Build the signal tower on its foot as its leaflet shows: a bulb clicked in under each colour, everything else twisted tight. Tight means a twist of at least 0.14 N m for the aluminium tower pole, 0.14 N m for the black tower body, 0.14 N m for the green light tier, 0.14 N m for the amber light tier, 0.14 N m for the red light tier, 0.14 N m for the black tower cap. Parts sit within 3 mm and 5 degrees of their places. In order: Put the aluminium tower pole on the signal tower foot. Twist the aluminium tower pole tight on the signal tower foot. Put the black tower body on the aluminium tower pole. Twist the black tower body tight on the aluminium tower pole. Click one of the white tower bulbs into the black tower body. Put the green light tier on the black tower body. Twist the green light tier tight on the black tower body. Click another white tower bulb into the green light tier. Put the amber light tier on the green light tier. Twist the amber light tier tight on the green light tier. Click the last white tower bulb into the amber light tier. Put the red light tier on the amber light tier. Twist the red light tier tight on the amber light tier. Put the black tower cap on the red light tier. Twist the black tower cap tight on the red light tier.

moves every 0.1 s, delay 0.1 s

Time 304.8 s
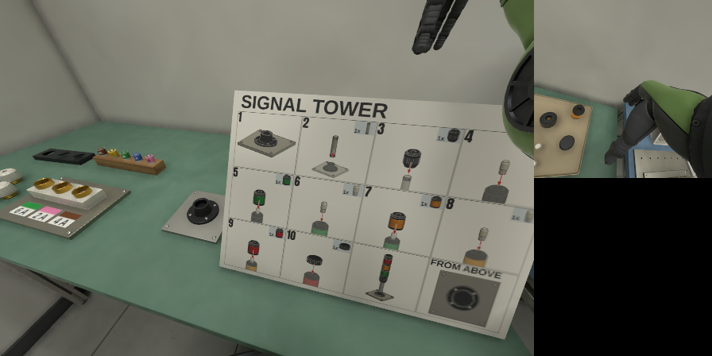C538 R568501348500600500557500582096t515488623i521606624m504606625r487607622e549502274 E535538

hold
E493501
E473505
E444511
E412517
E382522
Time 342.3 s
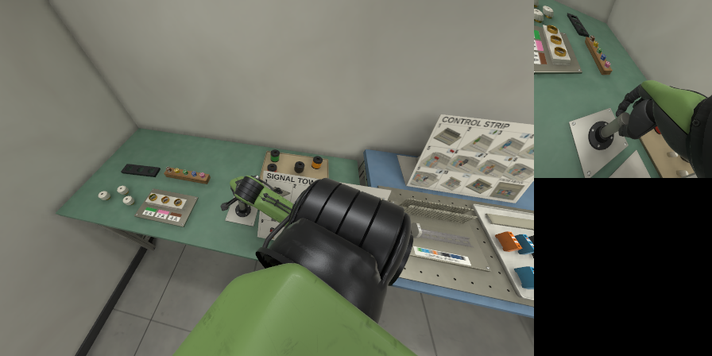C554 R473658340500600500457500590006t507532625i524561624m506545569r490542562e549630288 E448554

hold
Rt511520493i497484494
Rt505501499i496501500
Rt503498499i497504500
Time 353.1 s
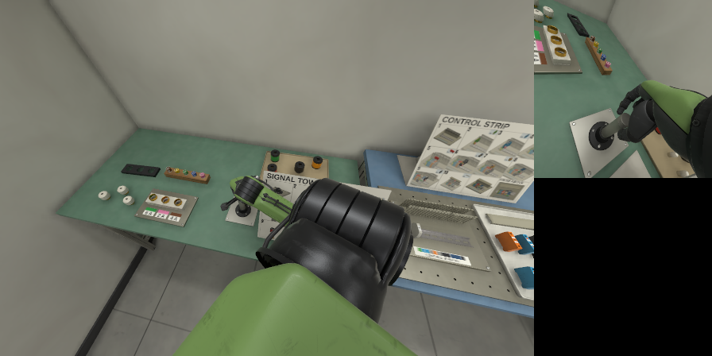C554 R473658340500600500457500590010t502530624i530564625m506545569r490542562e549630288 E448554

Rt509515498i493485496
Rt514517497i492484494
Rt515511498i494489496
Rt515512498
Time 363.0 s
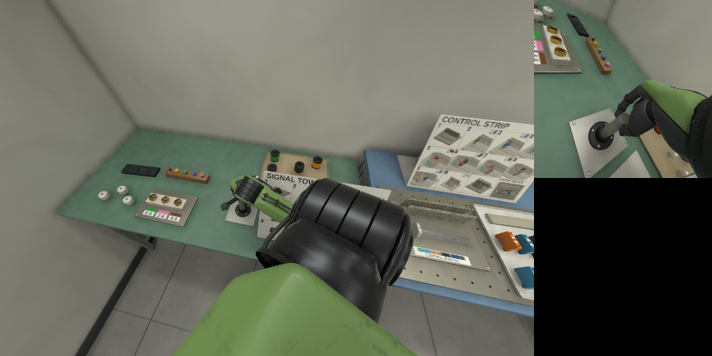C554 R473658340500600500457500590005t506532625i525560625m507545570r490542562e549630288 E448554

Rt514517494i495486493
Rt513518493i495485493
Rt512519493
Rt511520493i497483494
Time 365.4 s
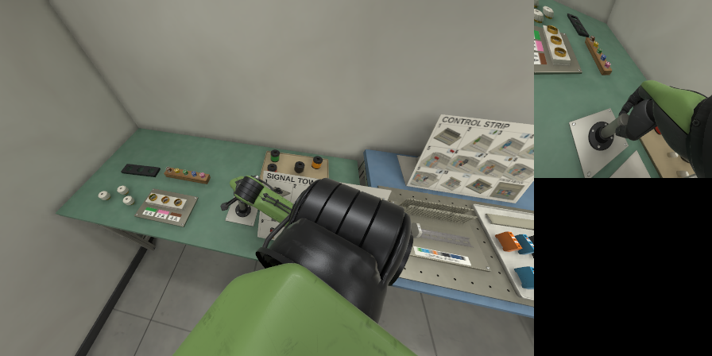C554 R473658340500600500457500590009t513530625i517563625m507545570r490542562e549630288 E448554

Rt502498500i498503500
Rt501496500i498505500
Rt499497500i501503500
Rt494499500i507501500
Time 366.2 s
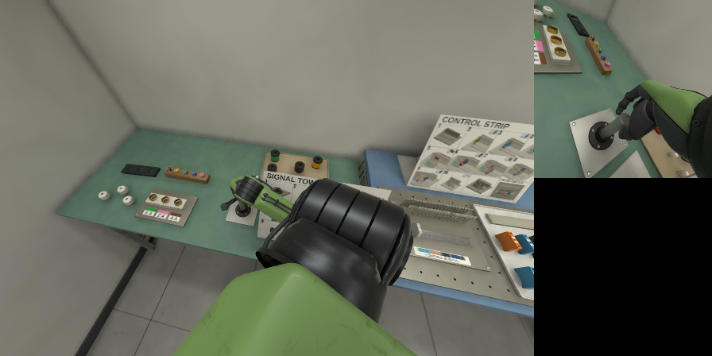C554 R473658340500600500457500590007t501531625i530563625m507545570r490542562e549630288 E448554

Rt510515498i494485496
Rt513517497i491483494
Rt515512498i494488496
Rt515512498
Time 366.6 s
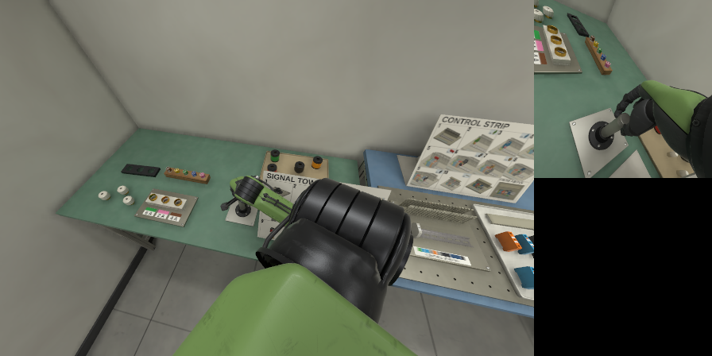C554 R473658340500600500457500590002t503535625i526558625m507545570r490542562e549630288 E448554

Rt515513497i495488495
Rt514514496i494488494
Rt514516495
Rt514517494i495486494
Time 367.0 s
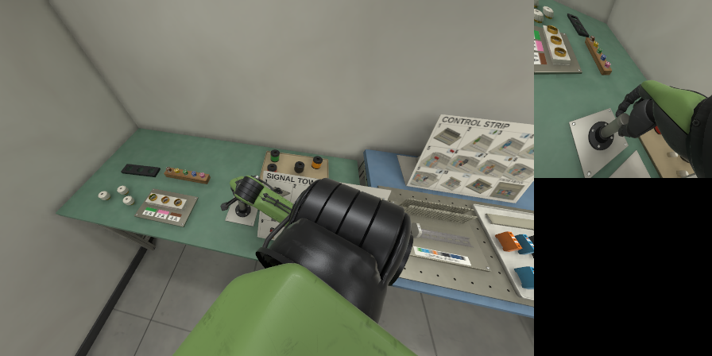C554 R473658340500600500457500590006t508531625i523561625m507545570r490542562e549630288 E448554

Rt513519493i496485494
Ri496484494
hold
Rt503500499i497502500
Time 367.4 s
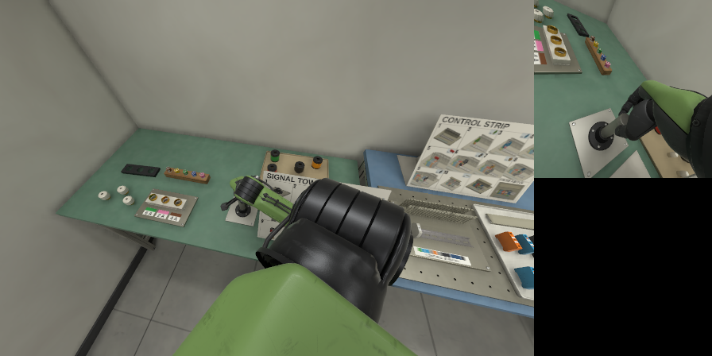C554 R473658340500600500457500590009t515530625i516563625m507545570r490542562e549630288 E448554

Rt501497499i499505500
Rt499496499i500505500
Rt495498500i505503500
Rt489501500i510499500
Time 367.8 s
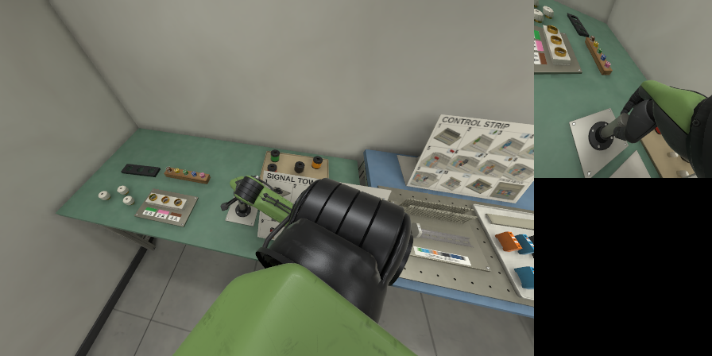C554 R473658340500600500457500590015t514526624i516568625m507545570r490542562e549630288 E448554

Rt486505500i514495500
Rt488507500i512493500
Rt497510500i504491499
Rt507514499i496487497
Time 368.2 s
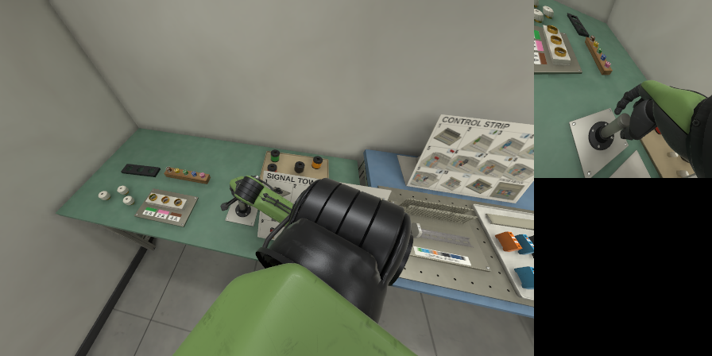C554 R473658340500600500457500590006t500532625i531561625m507545570r490542562e549630288 E448554

Rt513518497i491483494
Rt516512499i493488496
Rt515512498
Rt515511497
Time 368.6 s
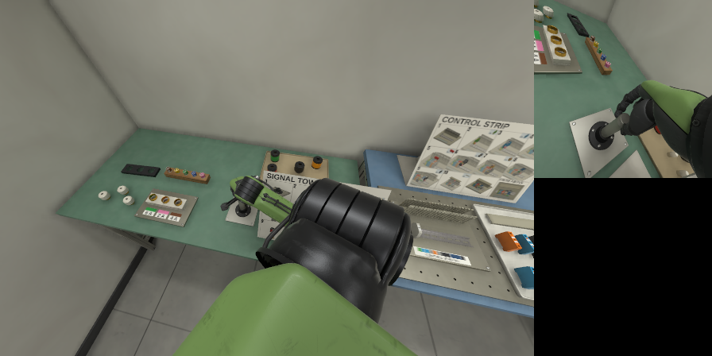C554 R473658340500600500457500590001t505535625i526558625m507545570r490542562e549630288 E448554

Rt514513496i495488494
Rt514514495i494487494
Rt514516495
Rt514517494i494486494
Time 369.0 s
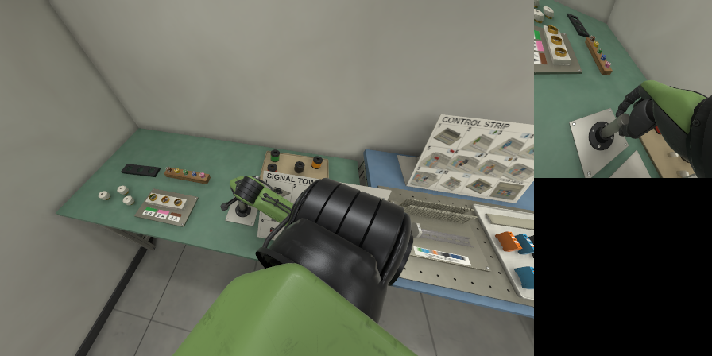C554 R473658340500600500457500590005t506532625i523560625m507545570r490542562e549630288 E448554

hold
Rt515519494
Rt508500500i496503500
Rt508497500i497506500
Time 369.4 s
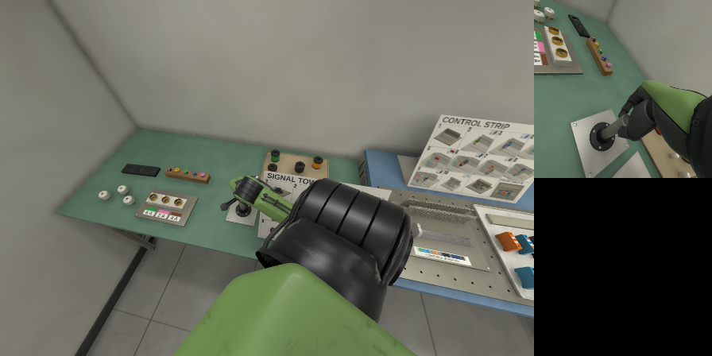C554 R473658340500600500456500590008t509530625i518561625m507545570r490542562e549630288 E448554

Rt506496500i497507500
Rt500497500i502504500
Rt492500500i508501500
Rt487504500i513497500
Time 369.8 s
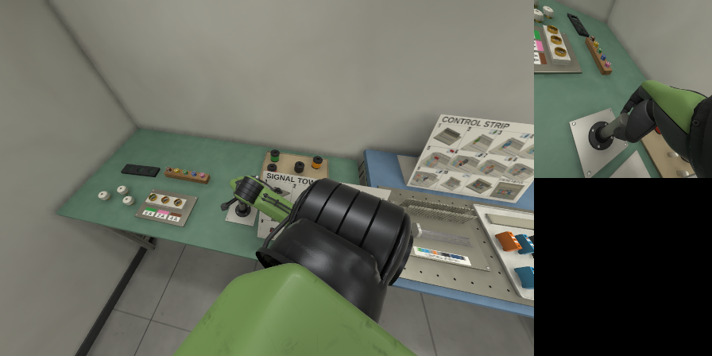C554 R473658340500600500457500590015t513526625i518568625m507545570r490542562e549630288 E448554

Rt486507500i513493500
Rt492508500i507492500
Rt503512499i499489498
R499500500t512517497i493484495
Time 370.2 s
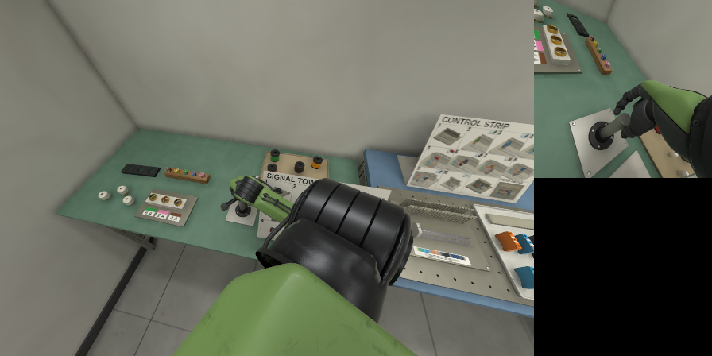C554 R473658340500600500457500590003t500534625i530559625m507545570r490542562e549630288 E448554

Rt514517496i492483494
Rt516511498i494488496
Rt516511498i494489495
Rt515511497i494489495
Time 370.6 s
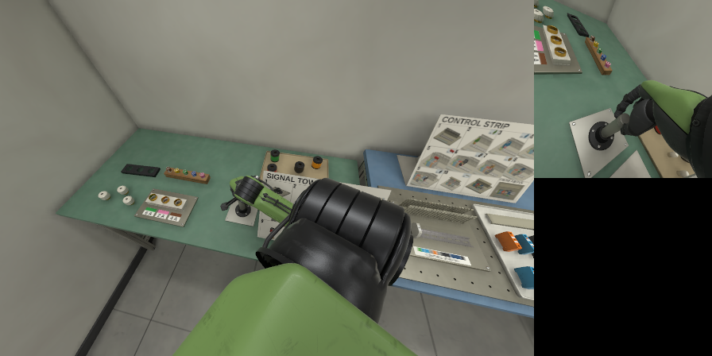C554 R473658340500600500457500590000t503536624i526557625m507545570r490542562e549630288 E448554

Rt516513496i494489494
Rt516514495i494488494
Rt517516495
R502499501t517517495i495487495
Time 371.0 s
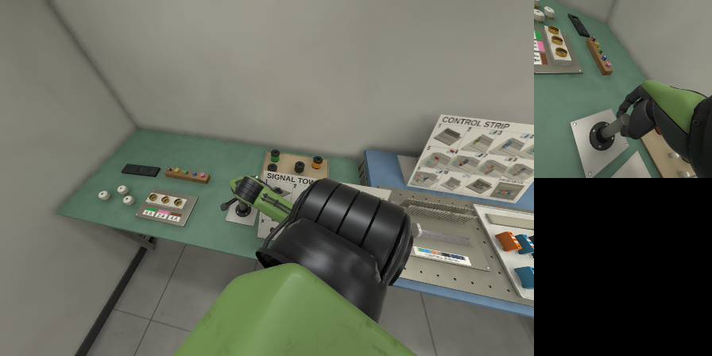C554 R473658340500600500456500590004t503533624i522559624m507545570r490542562e549630287 E448554

Rt517518495
hold
Rt512498500i497506500
Rt512495500i498508500
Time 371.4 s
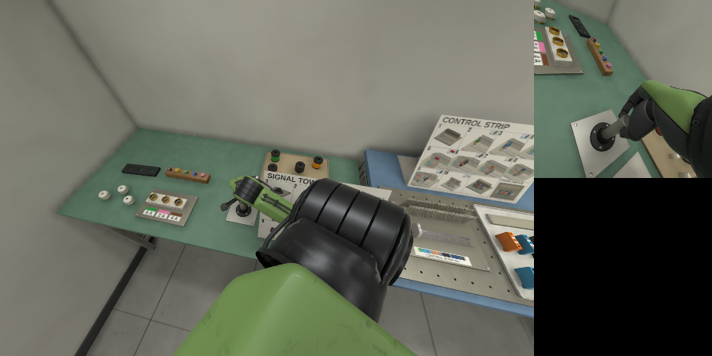C554 R473658340499600500456500590008t506530624i518561625m507545570r490542562e549630287 E448554

Rt509496500i499508500
R502500501t496498500i504503500
Rt488502500i510498500
Rt485506500i513494500
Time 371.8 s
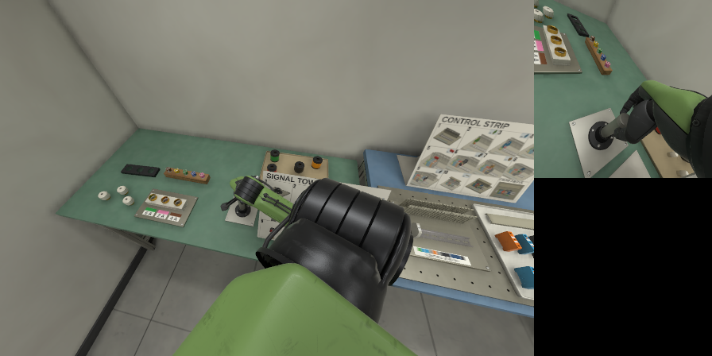C554 R473658340500600500457500590015t510527624i520568625m507545570r490542562e549630288 E448554

Rt489508500i510493500
Rt499510500i503491499
Rt509515499i495486497
R499500500t514517497i492483494
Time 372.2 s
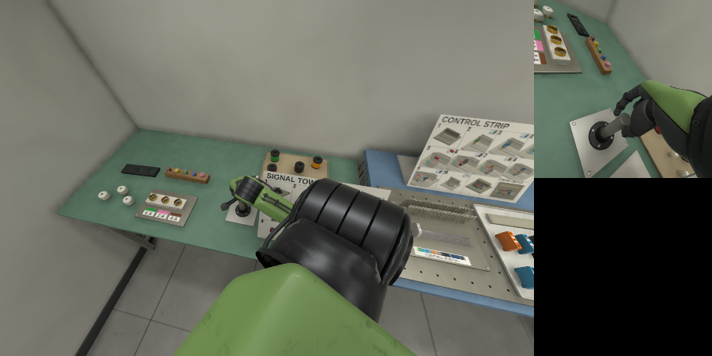C554 R473658340500600500457500590001t501535625i529558624m507545570r490542562e549630288 E448554

Rt516511499i494488496
Rt515511498i494489495
Rt516512497
Rt516513496i494488494
Ri494488494
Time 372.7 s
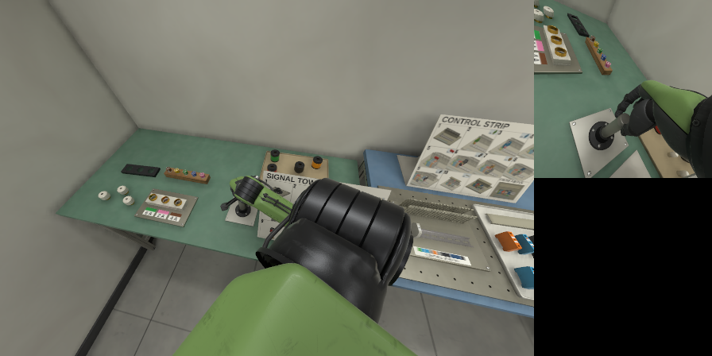C554 R473658340500600500457500590002t502535624i525558625m507545570r490542562e549630287 E448554

R500499500t518515495
R501499500i495487495
Rt519516495
Rt520517495i497487495
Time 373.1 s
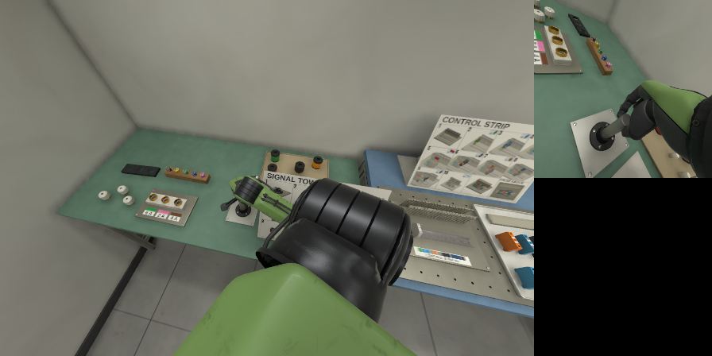C554 R473658340500600500456500590004t500533623i520559624m507545570r490542562e549630287 E448554

Rt516515496i498488495
Rt516505500i497498499
Rt516495502i497508501
Rt516494502i497510501
hold
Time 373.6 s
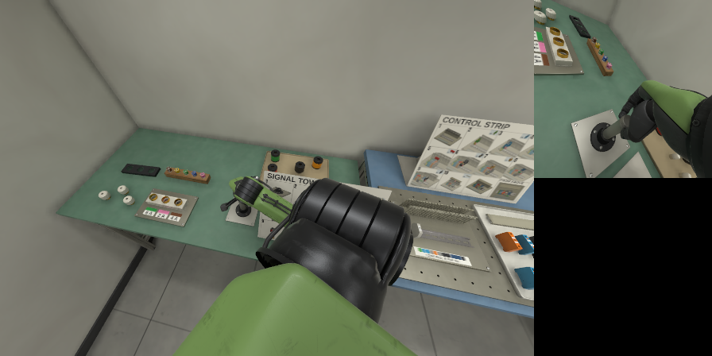C554 R473658340500600500456500590011t511529624i517564625m507545570r490542562e549630288 E448554

hold
hold
hold
Rm500500501
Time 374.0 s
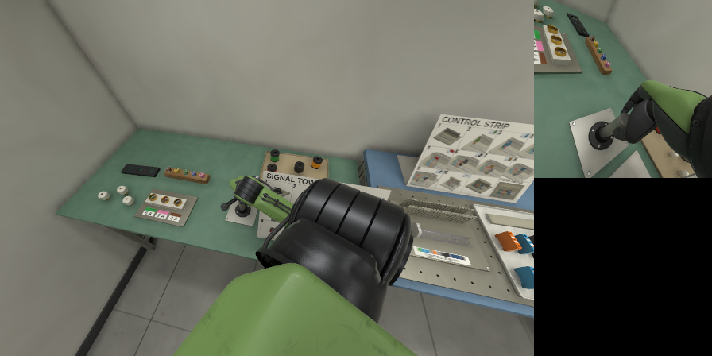C554 R473658340500600500457500590015t515526624i515569625m507545570r490542562e549630288 E448554

Rt500499500m500499504r500498503
Ri500499500r500498504
R499498500t500494500i500504500m499499504
R499486499503497501500t500486500i500513500r500500502
